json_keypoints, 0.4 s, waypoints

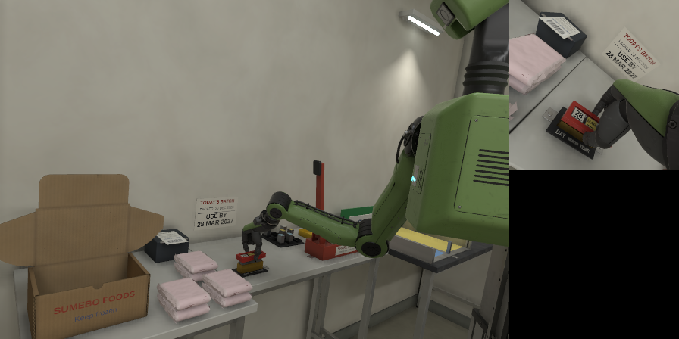R 510 -386 63, -4 -7 -100, 78 -62 1, 19, tips 15 22 124, 15 68 125, 6 45 64, -10 42 56. Base. Camera 289 670 491, 22 -97 -13, -97 -24 11
{"arm": {"points": [514.6, -377.3, 182.7, 494.4, -373.4, 62.9, 525.2, -397.8, 63.3], "thumb": [15.1, 22.0, 124.4], "index": [15.4, 67.7, 125.2], "middle": [6.2, 44.9, 63.6], "ring": [-10.1, 42.3, 55.9]}, "base": [0.0, 0.0, 0.000]}

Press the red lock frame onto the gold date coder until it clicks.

{"arm": {"points": [514.6, -378.2, 175.2, 500.5, -377.9, 55.5, 519.3, -392.8, 55.6], "thumb": [16.2, 37.1, 121.3], "index": [17.2, 54.1, 121.4], "middle": [6.2, 44.9, 63.5], "ring": [-10.1, 42.3, 55.8]}}
